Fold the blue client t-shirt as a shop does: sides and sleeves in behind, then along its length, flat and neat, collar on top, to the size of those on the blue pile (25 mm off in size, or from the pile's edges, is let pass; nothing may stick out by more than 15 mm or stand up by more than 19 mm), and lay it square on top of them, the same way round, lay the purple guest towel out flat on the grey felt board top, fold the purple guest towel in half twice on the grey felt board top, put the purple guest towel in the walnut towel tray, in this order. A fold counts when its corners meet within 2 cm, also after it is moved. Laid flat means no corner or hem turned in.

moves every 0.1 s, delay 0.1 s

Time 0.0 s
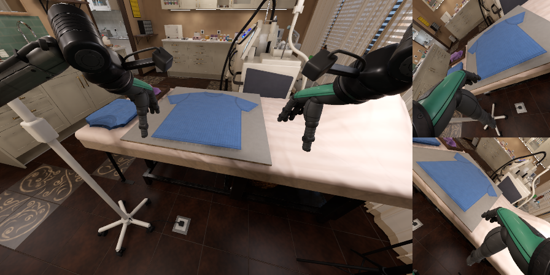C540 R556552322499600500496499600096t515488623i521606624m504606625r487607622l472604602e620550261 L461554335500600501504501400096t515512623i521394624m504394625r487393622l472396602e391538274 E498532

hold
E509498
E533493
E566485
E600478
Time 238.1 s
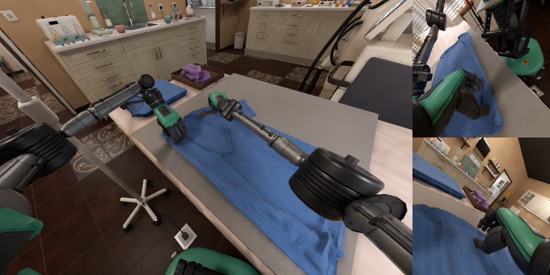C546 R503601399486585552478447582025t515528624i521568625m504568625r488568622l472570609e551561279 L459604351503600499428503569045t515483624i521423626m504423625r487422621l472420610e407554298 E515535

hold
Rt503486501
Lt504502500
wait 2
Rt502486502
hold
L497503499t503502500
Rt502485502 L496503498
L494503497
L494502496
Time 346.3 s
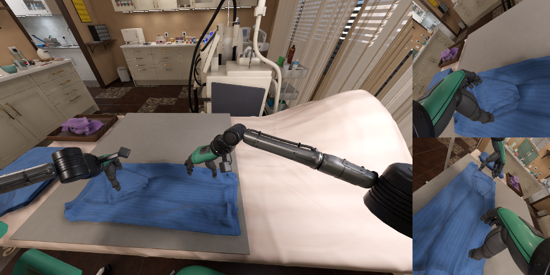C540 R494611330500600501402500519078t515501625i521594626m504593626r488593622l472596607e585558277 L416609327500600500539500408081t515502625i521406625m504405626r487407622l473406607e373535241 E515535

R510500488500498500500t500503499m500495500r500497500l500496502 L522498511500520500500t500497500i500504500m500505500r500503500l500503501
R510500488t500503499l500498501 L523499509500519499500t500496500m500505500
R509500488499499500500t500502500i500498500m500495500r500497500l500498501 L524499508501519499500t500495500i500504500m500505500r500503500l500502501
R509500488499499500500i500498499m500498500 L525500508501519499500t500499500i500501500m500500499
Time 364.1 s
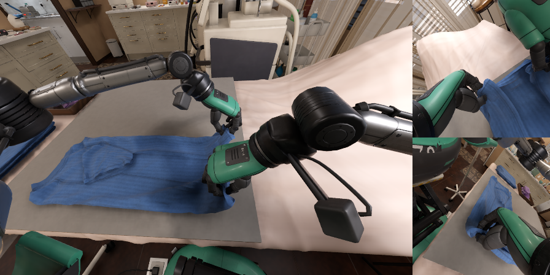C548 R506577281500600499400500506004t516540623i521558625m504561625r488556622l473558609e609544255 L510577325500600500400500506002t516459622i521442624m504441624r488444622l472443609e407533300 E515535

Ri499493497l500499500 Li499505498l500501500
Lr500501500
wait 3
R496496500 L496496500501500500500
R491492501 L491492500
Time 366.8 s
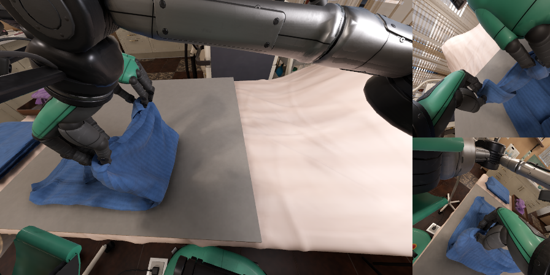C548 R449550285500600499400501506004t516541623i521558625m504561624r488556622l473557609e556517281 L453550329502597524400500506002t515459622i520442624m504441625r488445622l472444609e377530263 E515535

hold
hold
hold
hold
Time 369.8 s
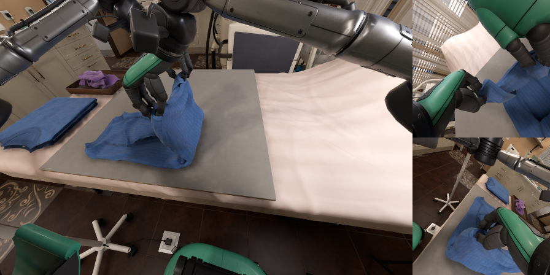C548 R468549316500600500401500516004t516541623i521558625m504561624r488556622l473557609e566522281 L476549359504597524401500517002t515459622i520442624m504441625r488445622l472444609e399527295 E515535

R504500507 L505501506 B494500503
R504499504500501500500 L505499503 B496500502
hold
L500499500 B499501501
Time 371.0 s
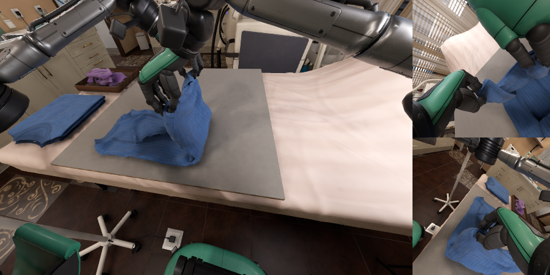C548 R475549318500600500402500519004t516541623i521558625m504561624r488556622l473557609e572523280 L485549360504597523402500519002t515459622i520442624m504441625r488445622l472444609e406526298 E515535

R517500498500502500500 L520500497 B500511508
R518499497 L521500497500502499500 B500512509
R520499496499502500500 L522500496501502499500 B500514510
R521500496499502499500 L524499496501502500500 B500515510
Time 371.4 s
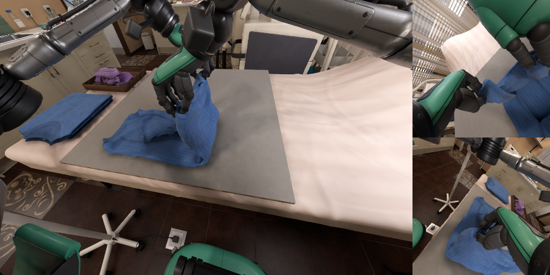C548 R482549317500600500402500521004t516541623i521558625m504561624r488556622l473557609e579523277 L493550359505597523402500521002t515459622i520442624m504441625r488445622l472444609e410525301 E515535

R522500496500502499500 L525499495500502500500 B501515510
R523500496500502500500 L526499495500502500500 B501515511
R525500496500502500500 L528500495500502500500e517495507 B500516511
R525500495500502500500 L529500494500502500500 B500517511
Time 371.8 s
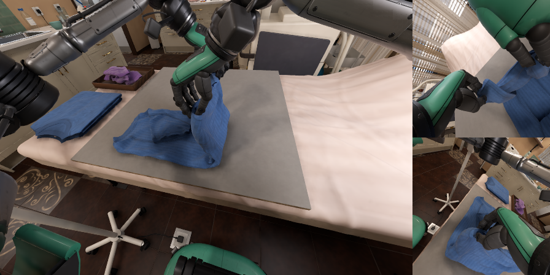C548 R492549315500600500403500525004t516541623i521558625m504561624r488556622l473557609e587524273 L504550357506597523403500524002t515459622i520442624m504441625r488445622l472444609e417525304 E515535

R525499494500502500500 L528499493500502500500 B500517512
R525499494499502500500e521500486 L528499493500503499500 B500517513
R526500494499502500500 L530500493 B500518512
R526499494500503499500 L530499493501502500500 B501518512
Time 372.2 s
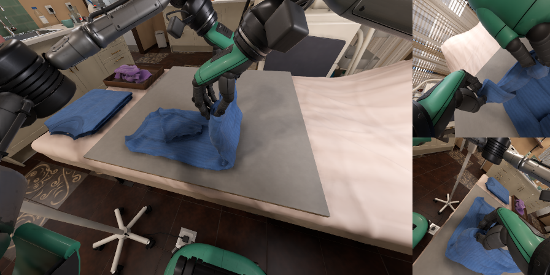C548 R503549313499600499404500527004t516541623i521558625m504561624r488556622l473557609e596526268 L516550355507597523404500528002t515459622i520442624m504441625r488445622l472444609e425524307 E515535

R526499494500503499500 L529499492501503500500 B501518512
R526500494500502500500 L529499492e522495504 B500517513
R525500493500502500500 L529500492500502500500e522495503 B500517512
R524499492500502500500 L528499492500502500500e523496503 B500517512
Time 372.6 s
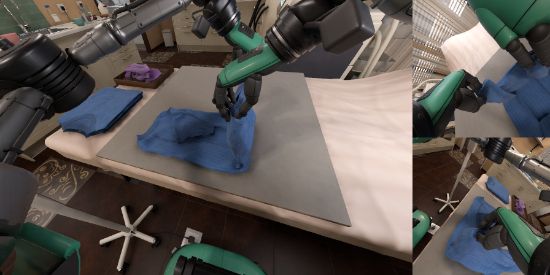C548 R514550311500600500405500531004t516541623i521558625m504561624r488556622l473557609e604527261 L529550352507597523405500531002t515459622i520442624m504441625r488445622l472444609e434523309 E515535

R524499493499502500500 L527500492500503500500e522498502 B500517511
R523500494499502500500 L525500493 B500516511
R522499494500502500500 L524499492501502499500 B501515510
R521500493500502500500 L524499492500502500500 B501514510
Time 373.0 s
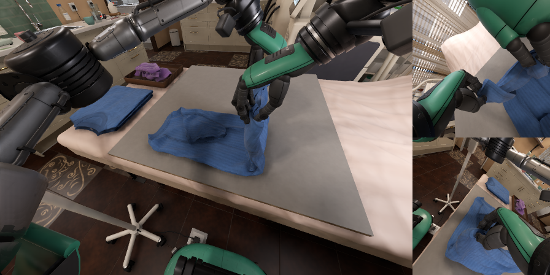C548 R524549308500600499406500534004t516541623i521558625m504561624r488556622l473557609e611528254 L540550349508597523406500534002t515459622i520442624m504441625r488445622l472444609e443522310 E515535

R520500494500502499500 L523499493500502500500 B500514509
R518500494500502499500 L521500493500502500500 B500513509
R516499494 L518500493 B500512508
R515499494499501500500 L517499494501501500500 B500510508
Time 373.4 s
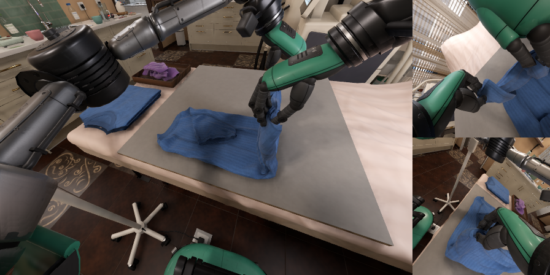C548 R532549306500600500407500537004t516541623i521558625m504561624r488556622l473557609e615529248 L549550346508597522407500537002t515459622i520442624m504441625r488445622l472444609e451521310 E515535

R514500495499501500500 L516499495501502500500 B500509507
R512500496500501500500 L514499495 B500508506
R510499497500501500500 L511500495e510496499 B500507505
R508499497500501500500e505498491 L508500496 B500506504
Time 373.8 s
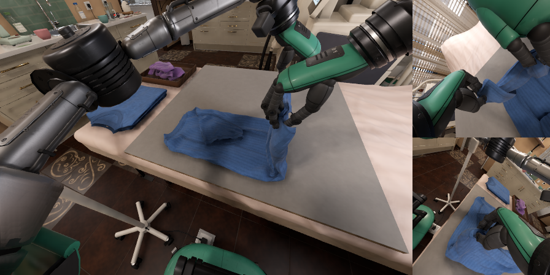C548 R537550304500600499407500538004t516541623i521558625m504561624r488556622l473557609e618530243 L555550344509597523408499538002t515459622i520442624m504441625r488445622l472444609e457521309 E515535

R506499497 L507499497500501499500 B500505503
R504500498 L505499498 B500503502
L503499499 B500502501
R501499499
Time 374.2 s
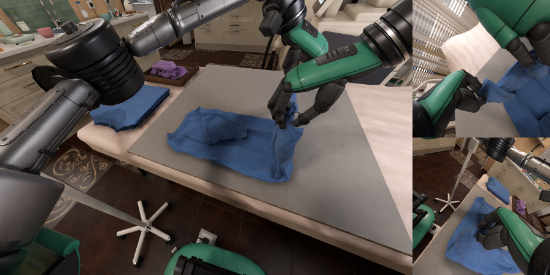C548 R539549303500600499408500539004t516541623i521558625m504561624r488556622l473557609e619529241 L557549342510597522408500539002t515459622i520442624m504441625r488445622l472444609e459520309 E515535

hold
R500499500
R500500500
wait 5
R496499501 L496499501
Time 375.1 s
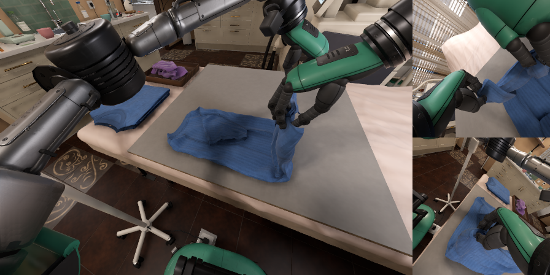C548 R539549303500600499408500539004t516541623i521558625m504561624r488556622l473557609e619529241 L558549342510597522408500539002t515459622i520442624m504441625r488445622l472444609e459520309 E515535

R491499503 L491499504
R484499506 L484500507
R479499508 L479500509
R475499510 L475499510
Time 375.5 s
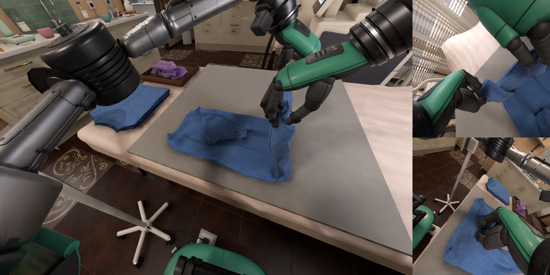C548 R535549304500600499408500538004t516541623i521558625m504561624r488556622l473557609e617529244 L553549344510597522408500539002t515459622i520442624m504441625r488445622l472444609e456521309 E515535

R473499512501501500500 L473499512
R471499512 L471499512
R471500512e483493522 L471500512e480500501
R471501512 L471501512e480500500
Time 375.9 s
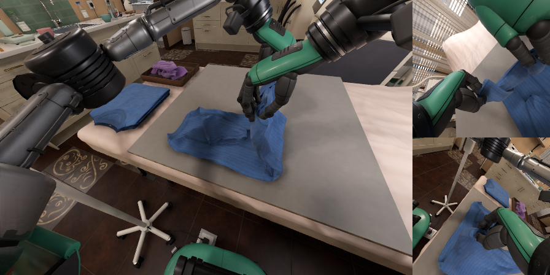C548 R524549309500600499408500539004t516541623i521558625m504561624r488556622l473557609e611528253 L542549349510597523408500539002t515459622i520442624m504441625r488445622l472444609e448522310 E515535

R471502512501500499500 L472502513e482502500
R473507512500500499500 L473507512499500501500e484506500
R474514512500500498500 L474514511498500501500e485508500
R476517511500500498500 L476517511
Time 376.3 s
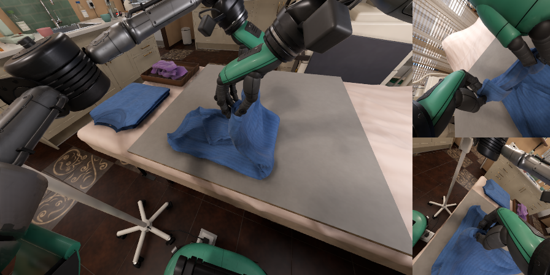C548 R512551314502600499408502539004t516541623i521558625m504561624r488556622l473557609e603525262 L530551355509597522408500539002t515459622i520442624m504441625r488445622l472444609e440523310 E515535

R477519509 L478519510
R479520509500500499500 L479521509499500501500
R480522509499500499500 L479521509
R480522509499500498500 L479521509499500501500
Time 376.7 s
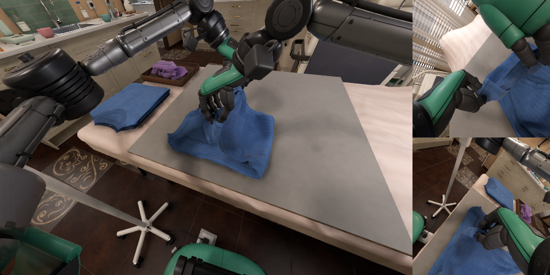C548 R503559319504600498408505539004t516541623i521558625m504561624r488556622l473557609e595527269 L521560359509598520408500539002t515459622i520442624m504441625r488445622l472444609e434528310 E515535

R479521509 L479521509
R478520509500500498500 L479521509499500500500
R478521509 L478521509498500499500
R478520510500500498500e477503511 L478520510e491507498
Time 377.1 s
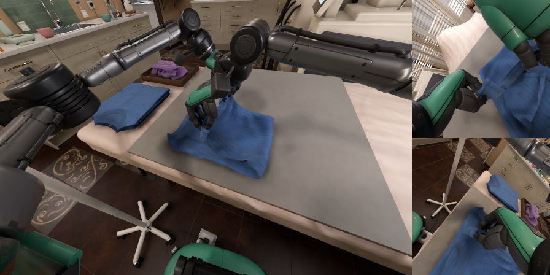C548 R494568323507600497408508539004t516541623i521558625m504561624r488556622l473557609e587530274 L512569363508598519408500539002t515459622i520442624m504441625r488445622l472444609e429533309 E515535

R477520510500500498500m500498500e476502510 L478519510498501499500e492506498
R477520509500500498500 L478519509498501499500
R479521508499500498500 L478521509498500499500
R481518508499500498500 L481518509499500499500
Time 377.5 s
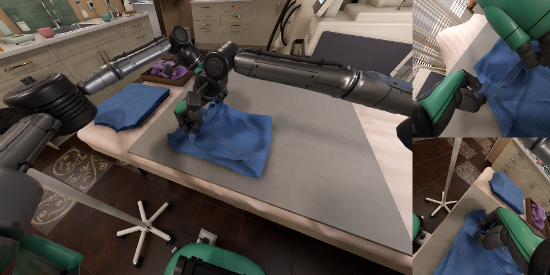C548 R485577327510599496409511539004t516541623i521558625m504560625r488556622l473557609e577532279 L503577367510598516408503540002t515459622i520442624m504441625r488445622l472444609e425536308 E515535

R483516507 L484517507499500499500
R487512505500500499500 L487512505499500499500
R491508503 L491509503499500500500
R496504501
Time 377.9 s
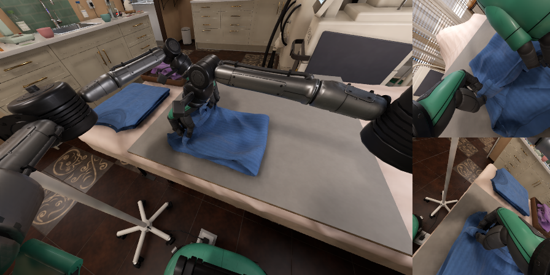C548 R478583330512599494409514539004t516541623i521558625m504560625r488556622l473557609e568535281 L497584370512598514408505540002t515459622i520442624m504441625r488445622l472444609e424540307 E515535

L499501500
hold
hold
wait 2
R499499500
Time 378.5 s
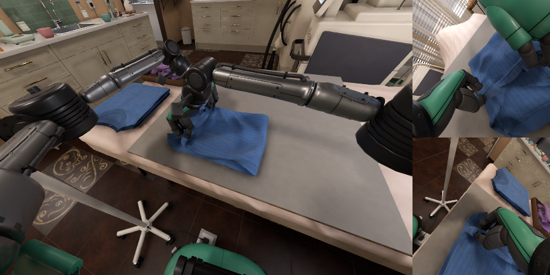C548 R478584330512599495409513539004t516541623i521558625m504560625r488556622l473557609e567535281 L496585370511598514408505540002t515459622i520442624m504441625r488445622l472444609e424540307 E515535

hold
hold
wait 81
R498501500500500499500 L499501501500501499500
R496502501499500497500 L496502502500501497500
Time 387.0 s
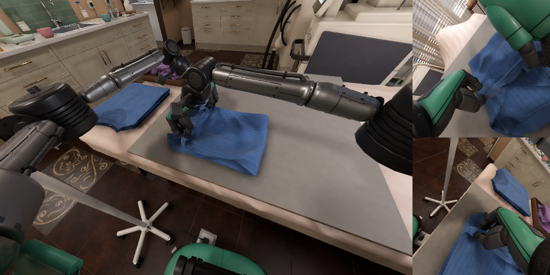C548 R478584330512599495409514539004t516541623i521558625m504560625r488556622l473557609e566535282 L496585370511598514408505540002t515459622i520442624m504441625r488445622l472444609e424540307 E515535

R494503503499500496500r500499500 L493503502499501496500
R492504504498500496500 L490504503499500495500
R490506504498500495500 L489505504500501494500
R489507504498500494500 L488507505500501493500
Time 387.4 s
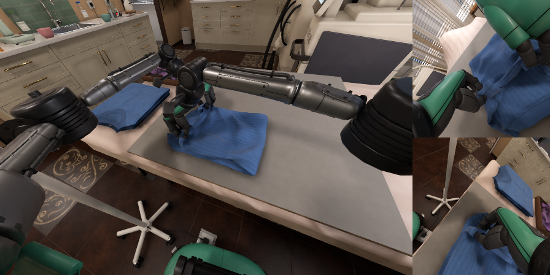C548 R475586331518598492410519538004t516541623i521558625m504560625r488556622l473557609e561535282 L493586371518598513409511541002t515459622i520442624m504441625r488445622l472444609e423542307 E515535

R488507505498500493500 L487507505500501493500
R488507505498500494500 L487507505499501493500
R489506504498500494500 L488506504499502494500
R491506503498500495500 L490506503500502495500
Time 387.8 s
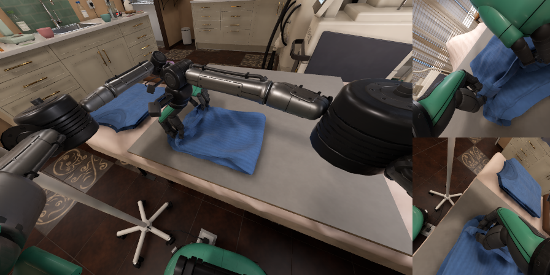C548 R471589333527596489412529538004t516540623i521558625m504560625r488556622l473557609e550535283 L488589373528595512412520542002t515459622i520442624m504441625r488445622l472444609e421545306 E515535

R493504502499500496500i500493498 L493504503500501496500
R495503501 L495502502
R497501500500500499500 L498501501500500499500
Rr500499500
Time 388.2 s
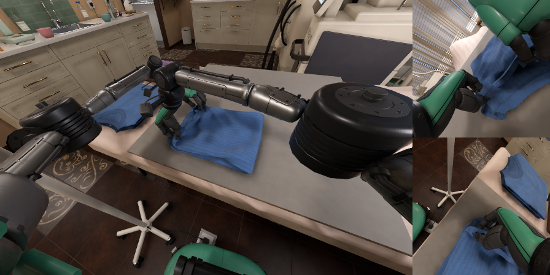C548 R468591334531594487413534537004t516540623i521558625m504560625r488556622l473557609e541535282 L486591374533594511413525544002t515459622i520442624m504441625r488445622l472444609e422547305 E515535

Rt500510497
R500499500
Ri499492498m500498499
Rr500498500l500499500
Rt500510496m500497499
Rt500511496
Ri500491497
Rl500499500
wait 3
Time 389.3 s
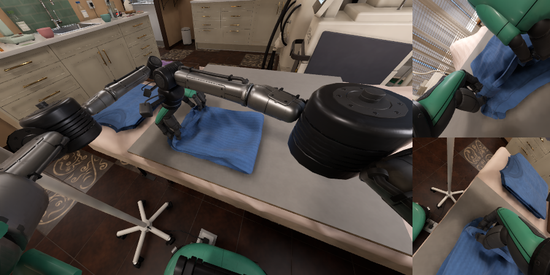C548 R468591334531594487414534537003t516540623i521557626m504559625r488554622l473555609e541535282 L486591374533594512413525544002t515459622i520442624m504441625r488445622l472444609e422547305 E515535

hold
R499499500
R499499500500500501500t500510497i500493498 L499499500
R498500500501500502500t500509497 L498499500500500501500t501493498i500505499
R499500500501500502500t500506498i499495498m500499500r500500499l500502500 Lt501494498i500504499
R499499500501500502500t499499500i499499499m500500501r500504500l500505500 L498500500500500502500t501495498
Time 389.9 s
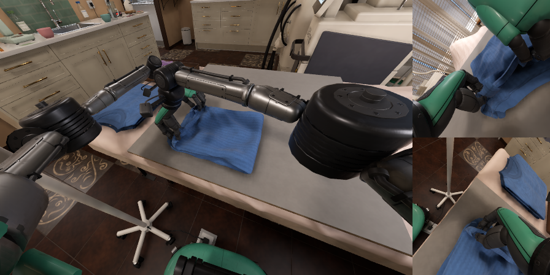C548 R467591334530595488413532537003t516540624i522557626m504559625r488554622l473555609e541535282 L485591375532594512413524544002t515459623i521442625m504441625r488445622l472444609e422547305 E515535

R499499501t499494501i500503500m500501501r500507500l500507500 L498499501t500498499i500503499m500501500r500499500l500498500
R498500501501500502500t499494501i500502500r500505500 L498499501500499502500t500504501i500499500m500499500r500495500l500494500
R498499501501500502500t499492501i500505500m500503500r500505500l500506500 L499499501t500509502i500495501m500496501r500492500l500493500
R499499501501500502500t499497500i500501500m500501500r500501500l500502500 L499499500501500502500l500494500
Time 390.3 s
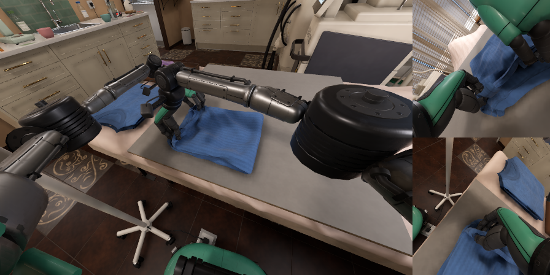C548 R467591334527596489412530538011t515534625i521560626m504560626r487560622l473562609e542536282 L484591375530595512412522543006t515462623i521441625m504440625r488442622l472440609e422547306 E515535

R499499500501500502500t500496500i500504500m500504500r500504500l500504500e503497500 L499499500t500508501i500494501m500495501r500494500l500494500e499495501
R499500500501500502500t500499500i500501500m500501500r500502500l500501500 L498499501500500501500t500503500i500498500m500498500r500498500l500497500
R498499500501500502500t500496500i500505500m500505500r500505500l500505500 L498498501500499501500t500504500i500496500m500496500r500496500l500496500
R498500500500500502500t500499500i500501500m500501500r500501500l500501500 L498500500500499502500t500501500i500499500m500499500r500498500l500499500
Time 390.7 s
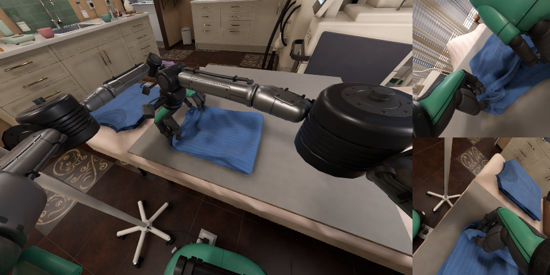C548 R466591335525596490411527538018t515530625i521563626m504564626r487564622l472566609e543535282 L484591375528595512412520543019t515470624i521436626m504436626r488436622l472433609e422545306 E515535

R498499501501500502500t500495500i500505500m500505500r500505500l500505500 Lt500505500i500496500m500496500r500495500l500496500
R499499501501500502500t500499500i500501500m500501500r500501500l500501500 L498499500500500502500t500502500i500499500m500498500r500498500l500498500
R499499500501500502500t500495500i500505500m500505500r500505500l500505500 Lt500505500i500495500m500495500r500495500l500495500
R499499500501500502500t500499500i500501500m500501500r500501500l500501500 L499499501500500502500t500502500i500498500m500499500r500499500l500498500
